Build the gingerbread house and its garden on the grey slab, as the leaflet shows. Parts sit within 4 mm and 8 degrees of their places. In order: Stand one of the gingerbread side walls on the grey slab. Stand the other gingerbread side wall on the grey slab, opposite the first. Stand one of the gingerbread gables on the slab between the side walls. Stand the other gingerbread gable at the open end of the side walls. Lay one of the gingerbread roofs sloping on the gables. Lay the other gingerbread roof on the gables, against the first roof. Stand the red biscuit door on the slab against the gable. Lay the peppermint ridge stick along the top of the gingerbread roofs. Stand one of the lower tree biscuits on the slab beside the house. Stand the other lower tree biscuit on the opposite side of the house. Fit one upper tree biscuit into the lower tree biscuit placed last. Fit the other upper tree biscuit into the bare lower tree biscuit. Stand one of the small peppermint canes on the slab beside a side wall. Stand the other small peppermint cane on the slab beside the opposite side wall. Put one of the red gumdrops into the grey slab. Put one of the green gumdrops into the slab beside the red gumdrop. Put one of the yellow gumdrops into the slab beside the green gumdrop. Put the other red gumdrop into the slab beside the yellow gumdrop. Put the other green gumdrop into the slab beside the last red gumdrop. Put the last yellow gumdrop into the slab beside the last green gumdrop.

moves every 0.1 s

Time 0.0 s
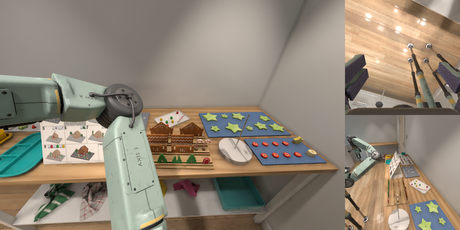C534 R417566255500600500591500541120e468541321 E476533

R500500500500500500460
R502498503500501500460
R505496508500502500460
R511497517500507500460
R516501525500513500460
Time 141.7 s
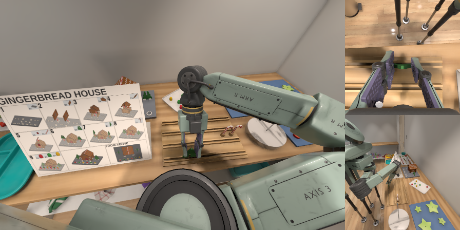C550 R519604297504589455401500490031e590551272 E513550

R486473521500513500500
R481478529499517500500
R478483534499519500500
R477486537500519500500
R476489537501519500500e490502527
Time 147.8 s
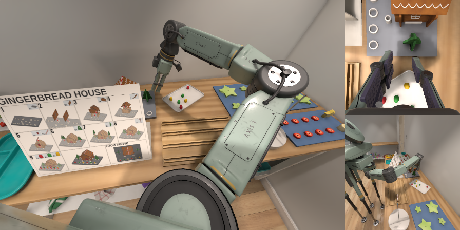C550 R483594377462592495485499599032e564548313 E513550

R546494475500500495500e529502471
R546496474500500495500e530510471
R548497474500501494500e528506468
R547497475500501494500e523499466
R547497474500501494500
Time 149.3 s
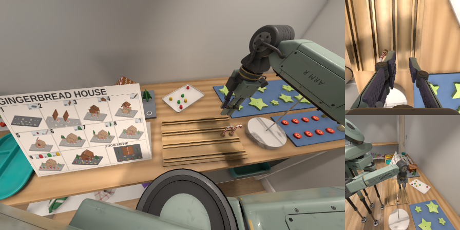C550 R559591335490600501490498599024e592549252 E513550

R545504475500501494500
R541506477500501495500
R534508481500501496500
R523508487500500497500
R511506494
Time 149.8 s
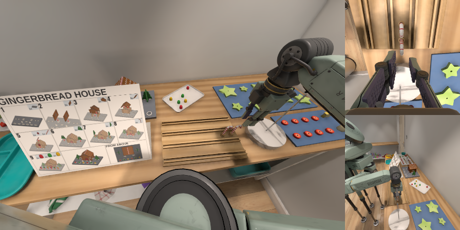C550 R577595325497600501490498600024e591551237 E513550

hold
R500501500
hold
hold
R500505500
R500510500
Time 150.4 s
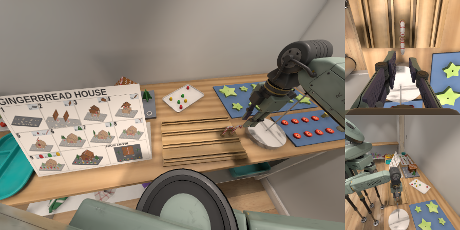C550 R577596325498600501490499600024e592552236 E513550

R500515501
R500518501499500500500
R499517500
R499513500
R500510500
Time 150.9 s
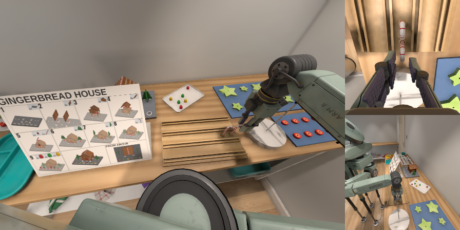C550 R577604325497600500490500600024e593555237 E513550

R501507500
R500504500
hold
hold
R500500500500500500483
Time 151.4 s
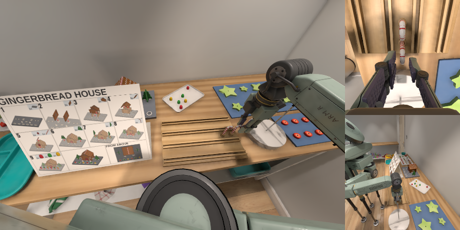C550 R577606325497600500490499600024e593556236 E513550

hold
hold
hold
hold
hold
R500498500
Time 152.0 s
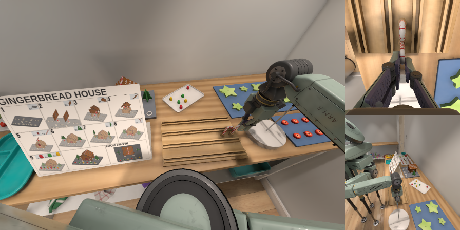C550 R577606325497600500490499600007e593556236 E513550

R500493500
R500487500500500500496
R501483503
R500483507
R490485515500500500508
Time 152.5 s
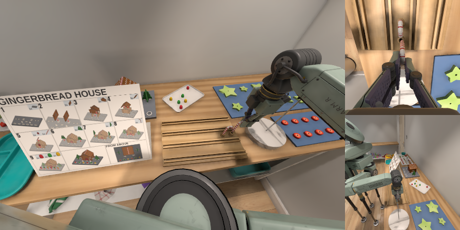C550 R577600327497600500490499600007e592553238 E513550

R479489522
R467492527500499500500
R459494529e498492538
R454495530500499500500
R454496527
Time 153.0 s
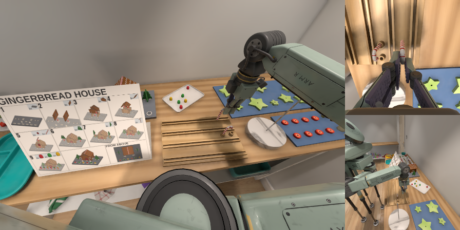C550 R559595341498600500489500599007e591547257 E513550

R452496525
R452497523501499501500e490494539
R450498522e492507544
R450498520e489507545
R449498518500499500500e484498541
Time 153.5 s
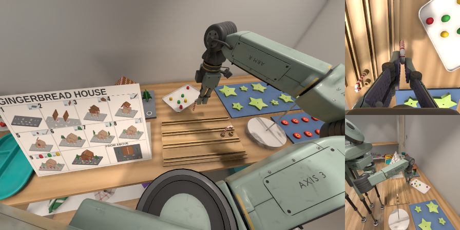C550 R532593353497600500488500599007e585545279 E513550

R448499517e479492539
R448499515e479501541
R448500513500499501500e479509542
R448501512e476505539
R447501510e472498535
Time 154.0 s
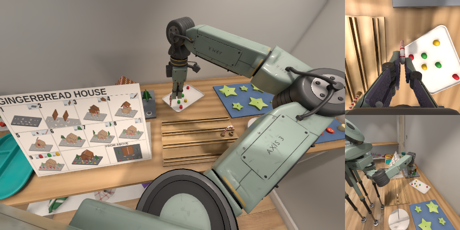C550 R504593361497600499487500599007e573545302 E513550

R445501508501499500500
R446502506
R446503505
R447503504500499501500
R449505503
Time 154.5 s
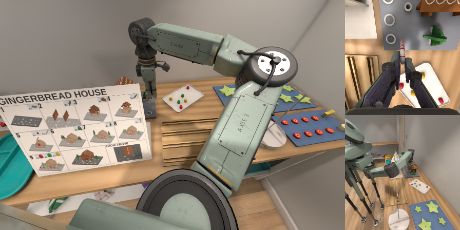C550 R475594364498600499485500599007e554542318 E513550

R453507502e467503522
R468508501
R480508500
R492504500
R498501500
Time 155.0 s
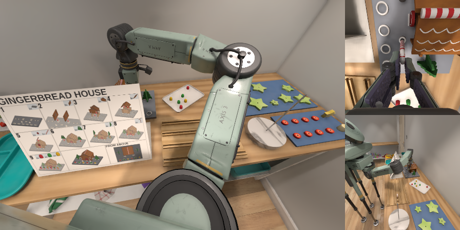C550 R459598364497600499485500599007e542543325 E513550

hold
hold
R500500500
R500502499501499499500e500504502
R500504499502499499500e501508503
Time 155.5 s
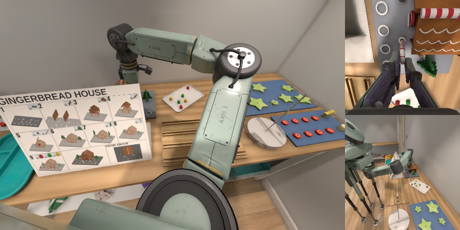C550 R459598364497600500484499599007e542544326 E513550

R500504499502499499500e501510504
R500504500e501510504
R500504500e500507503
R500505500
R500505500
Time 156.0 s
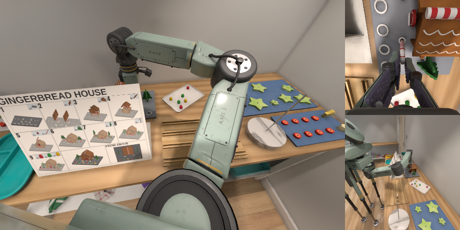C550 R459600364498600502483498599007e543548327 E513550

R500505500
R500505500
R500506500
R500506500
R500505500
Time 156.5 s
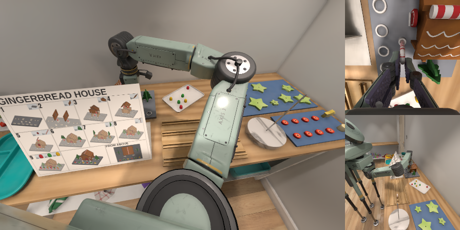C550 R459603364498600502483498599007e543549328 E513550

hold
hold
hold
R500500500500500500510
R500500500500500500507
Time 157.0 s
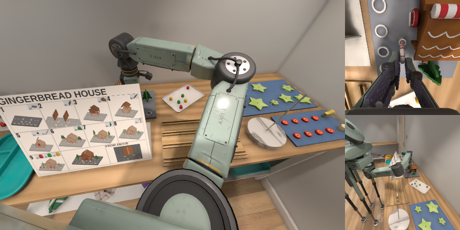C550 R459604364498600502483498599009e543549328 E513550

hold
hold
R500496500
R500490500
R501483500
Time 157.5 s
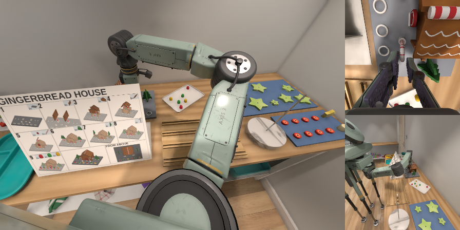C550 R459601364498600502483498599014e543548327 E513550

R502478499
R508479496500498500500
R518483493500493500500
R527489490500487500528
R533493488500483500500
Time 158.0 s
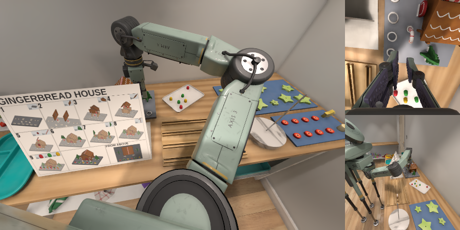C550 R468592361498600502470497595016e549545323 E513550

R535494487500482499500e530508484
R536495486500482499500e530510483
R536497486499482499500e529511482
R537497486499481499500
R536497486500482500500
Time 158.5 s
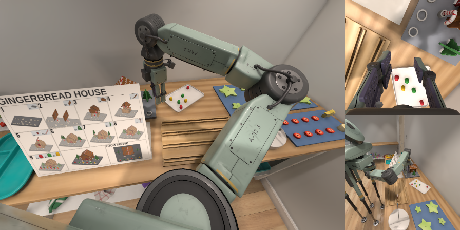C550 R485590354498600502443498582042e565550313 E513550

R537498486500482500500e527502472
R537499486500481499500e526498469
R537499486500481499500e523500470
R537499486500481499500e522499467
R537500486499482499500e521502467
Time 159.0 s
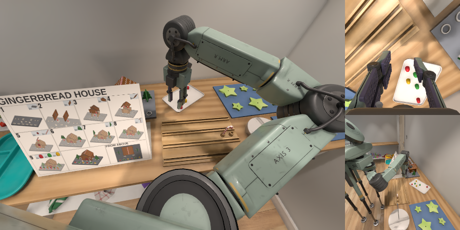C550 R508589346498600502416497554043e579551296 E513550

R536499486499482500500e519502467
R536500487500482500500e518500464
R536500487500482499500e515497463
R537501486500481499500e513499462
R537501486500481500500e512500461
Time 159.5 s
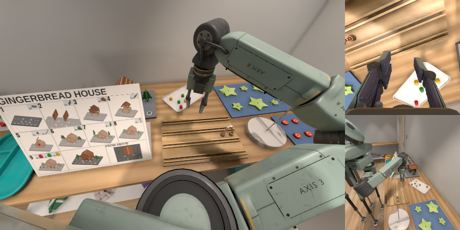C550 R525589339498600501404498526043e589552277 E513550

R537501486500481500500e510500462
R536501487500482500500e507499464
R536502486500482499500e505500464
R537503486500481499500e504500464
R536504486500481500500e502500465
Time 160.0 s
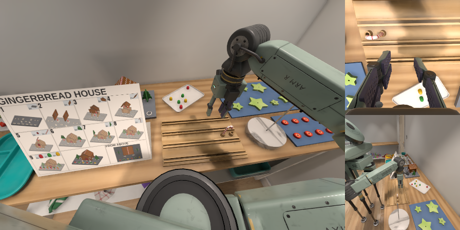C550 R547591331497600501401498488042e593552256 E513550

R535505487500482500500e501500467
R534506487500483500500e499500470
R528507489500485500500e500504477
R520508492500490499500
R511506497500495499500
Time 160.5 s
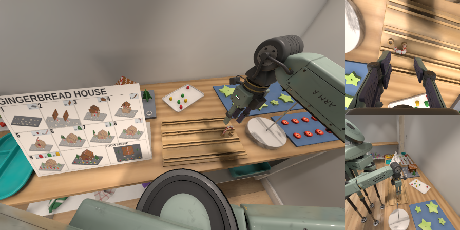C550 R562594325497600501407498464043e593554243 E513550

R504503499
hold
hold
hold
R500505501
R500510501500499500500
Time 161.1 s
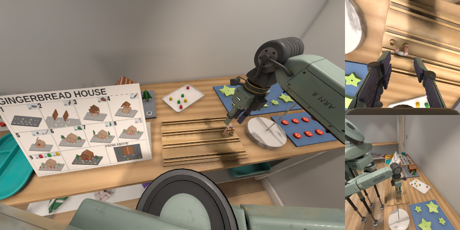C550 R562595325497600501407498463043e593555242 E513550

R500515501
R500519501
R500519500
R500515500501500500500
R499511500
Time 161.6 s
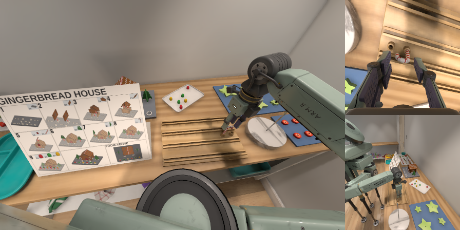C550 R562604326497600501407498462043e594559242 E513550

R500508500
R500504500
hold
R500500500
R500500500500500500482
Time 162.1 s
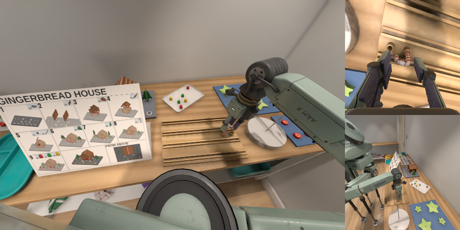C550 R562606326497600501407498462043e595561241 E513550

hold
hold
hold
hold
hold
R501499500
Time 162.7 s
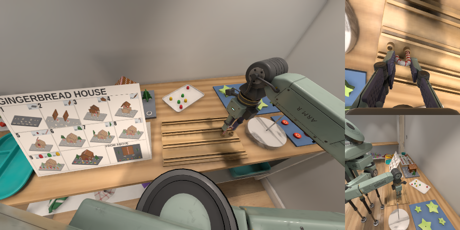C550 R562606326497600501407498462027e595561241 E513550

R501493500
R500486500
R497481501500499500500
R493479502500496500500
R485481503500490500500
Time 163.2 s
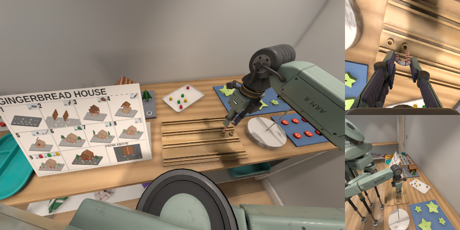C550 R560597326497600501409498458027e594557243 E513550

R478485505500485500500
R475487506499482500500e498489519
R473488506499481500500e494479517
R473490506500481500500e494481517
R473491506500481500500
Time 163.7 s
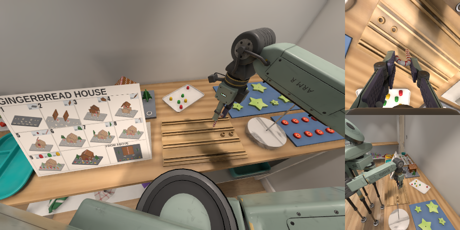C550 R546591329498600500428498430027e592549252 E513550

R472491507500481500500
R472491507500481500500
R472491506500481500500
R472492506500481500500
R472492507500481500500
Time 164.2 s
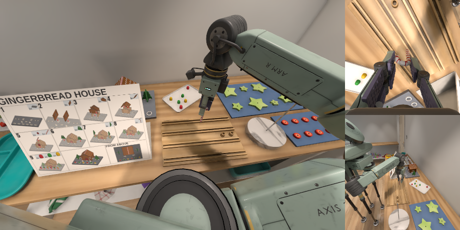C550 R531586333499600499458498409027e590547266 E513550

R472492507500481500500
R472493506500482501500
R471493506500482501500
R471493507501481500500
R471493507501481500500
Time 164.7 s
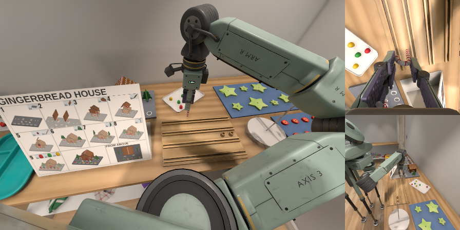C550 R516582336499600499491499400027e585545281 E513550

R470494506500481500500
R470494506500481500500
R471495507500481500500
R470495507500481500500
R470495507500481500500
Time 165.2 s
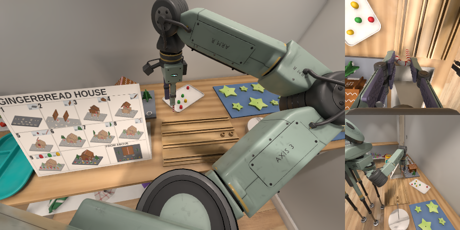C550 R499579340500600498526498404027e576544296 E513550

R470495506500481500500
R471496506501482501500
R471496506501481501500
R470496506500481500500
R470497507500481500500
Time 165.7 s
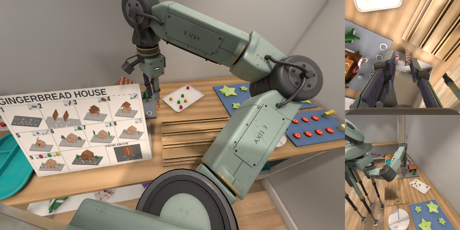C550 R483577343501600499558498419027e564543310 E513550

R470498507501481500500
R470498506501481500500
R470498506500482500500
R470499506500482501500
R469500506500481501500
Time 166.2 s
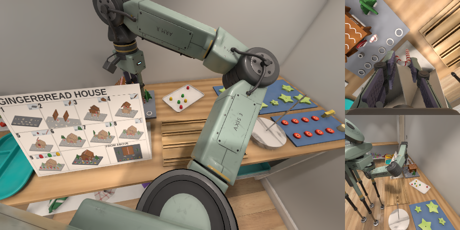C550 R467576346501600499583499444027e550544321 E513550

R469501506501481500500
R469502507501481500500
R469502507500481501500
R469504507500481501500
R469506506501481500500
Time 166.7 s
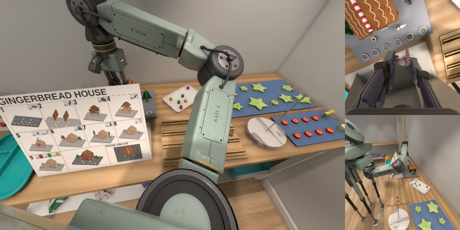C550 R450578350501600499597499476027e534546330 E513550

R470507506501481500500
R470509506500481501500
R472512506500482501500
R472515506501481501500
R474519506501481500500e480505505
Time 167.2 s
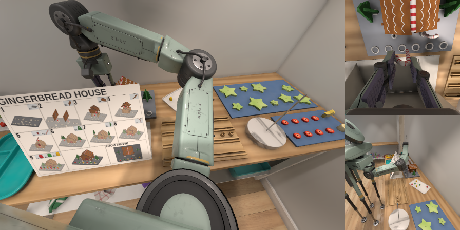C550 R435584353500600500599500512027e520551335 E513550

R478523507500482500500e485498501
R483527507500482501500e489503502
R487527506501483501500
R493522505501488501500
R496514503500493500500
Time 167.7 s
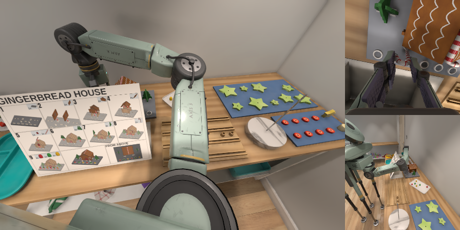C550 R427597356500600500592500539027e514554337 E513550

R499507502500497500500
hold
hold
hold
R500500500
R500502501500499500500
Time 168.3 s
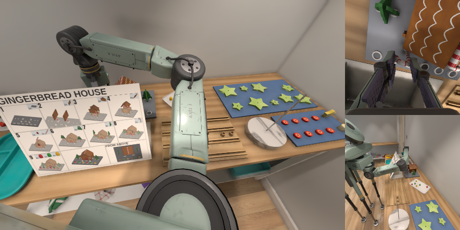C550 R427598356500600500591500541027e513555337 E513550

R500504502499497501500
R500505502
R501504501
R500504500
R500504500
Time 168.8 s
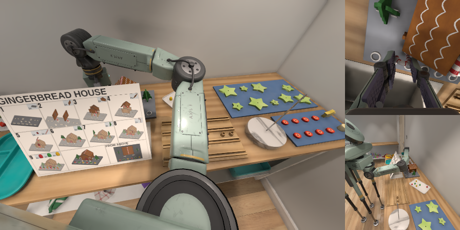C550 R427600357499600500590501543027e514556338 E513550

R500504500
R500504500
R500504500
R500505500
R500505500
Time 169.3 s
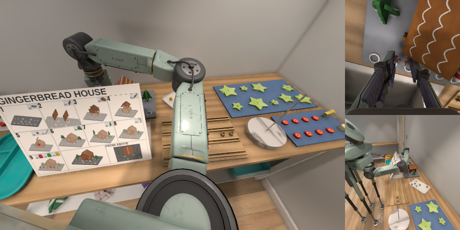C550 R427603357499600500590501543027e514558338 E513550

R500505500500499500500
R500505500
R500505500
hold
hold
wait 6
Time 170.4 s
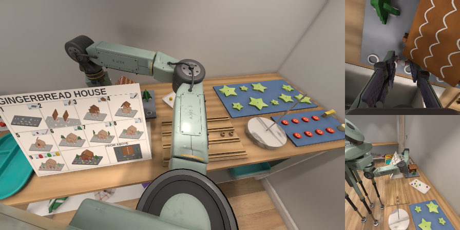C550 R427604357499600500590501544027e515559338 E513550

R500500499500500500510
hold
hold
hold
hold
hold
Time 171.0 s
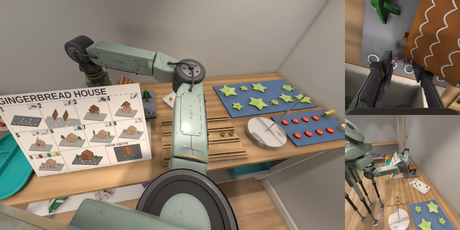C550 R427604357499600500590501544037e515559338 E513550

R500496500
R500489500
R500482500
R501476499
R506475497500501500500
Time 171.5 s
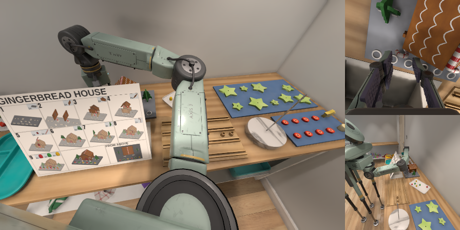C550 R428596356499600500590501544037e514555337 E513550

R516479495
R530487497500502500491
R543493503500504500500
R551499508500505499500
R553503510499506499500
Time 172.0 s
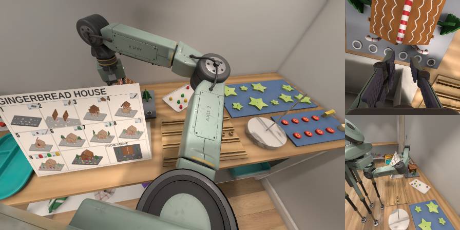C550 R445591357499600500592500539028e529553334 E513550

R554506511499506500500e546493481
R553508511500505500500e544492478
R554509511500505499500e541500479
R554510510500505499500
R552510509500506500500
